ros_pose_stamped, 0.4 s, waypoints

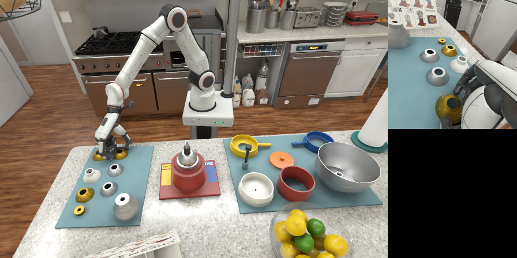R 495 -365 935, 18 29 -94, 81 -58 -2, 35, tips 24 27 163, 22 105 163, 9 62 101, -14 57 90, -30 56 81. Base. Camera 1152 64 1653, -76 -9 -64, -9 100 -3
pose: {position: {x: 0.4950, y: -0.3646, z: 0.9348}, orientation: {x: -0.876, y: -0.450, z: -0.146, w: 0.088}}
gripper: {position: 0.0347}
thumb: {thumb_x: 0.0244, thumb_y: 0.0274, thumb_z: 0.1627}
index: {index_x: 0.0219, index_y: 0.1046, index_z: 0.1627}
middle: {middle_x: 0.0091, middle_y: 0.0622, middle_z: 0.1005}
ring: {ring_x: -0.0141, ring_y: 0.0565, ring_z: 0.0901}
little: {little_x: -0.0300, little_y: 0.0560, little_z: 0.0806}
base: {forward: 0.0000, left: 0.0000, turn_left: 0.000}

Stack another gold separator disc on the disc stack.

pose: {position: {x: 0.4965, y: -0.3601, z: 0.9697}, orientation: {x: -0.874, y: -0.454, z: -0.146, w: 0.090}}
gripper: {position: 0.0197}
thumb: {thumb_x: 0.0246, thumb_y: 0.0518, thumb_z: 0.1542}
index: {index_x: 0.0262, index_y: 0.0824, index_z: 0.1534}
middle: {middle_x: 0.0091, middle_y: 0.0623, middle_z: 0.0937}
ring: {ring_x: -0.0140, ring_y: 0.0575, ring_z: 0.0833}
little: {little_x: -0.0300, little_y: 0.0579, little_z: 0.0752}
